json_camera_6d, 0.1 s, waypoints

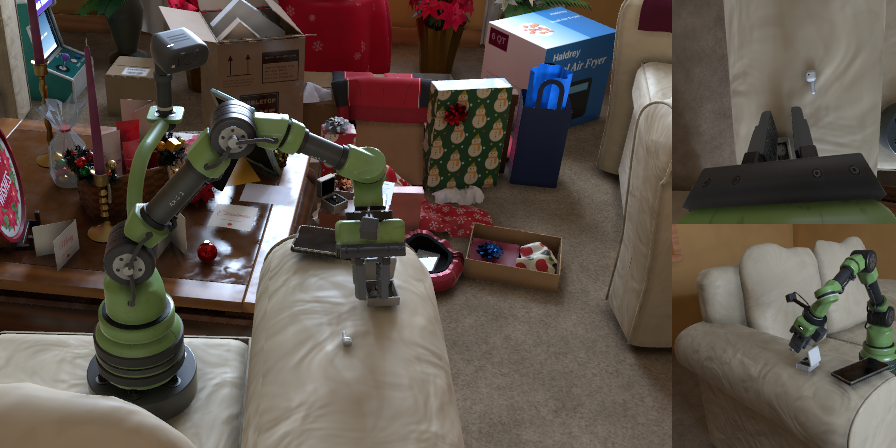R 52 98 1310, 3 100 2, -99 4 -15, 21. Camera 840, 5 -84 -54
{"arm": {"position": [0.052, 0.098, 1.310], "rotation": [0.146, 0.015, -0.989, -0.989, 0.037, -0.145], "gripper": 0.021}}

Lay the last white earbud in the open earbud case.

{"arm": {"position": [0.036, 0.111, 1.281], "rotation": [0.125, -0.157, -0.980, -0.991, 0.029, -0.131], "gripper": 0.025}}
